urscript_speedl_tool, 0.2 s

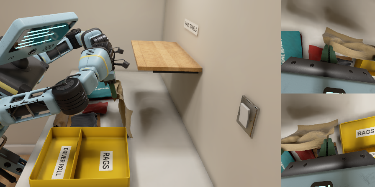R -94 471 1057, 24 97 4, 11 1 -99, 2. L -114 473 1239, 33 94 4, 11 1 -99, 2. Base. Camera 661, 2 40 92, 100 -5 0

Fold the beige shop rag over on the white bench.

speedl(in_tool([-0.021, -0.002, -0.150, -0.01, -0.26, 0.00]), a=5) # right
rq_move(253) # right
speedl(in_tool([-0.005, 0.003, -0.151, -0.01, -0.27, 0.00]), a=5) # left
rq_move(254) # left
set_base([0.000, 0.000, 0.00])
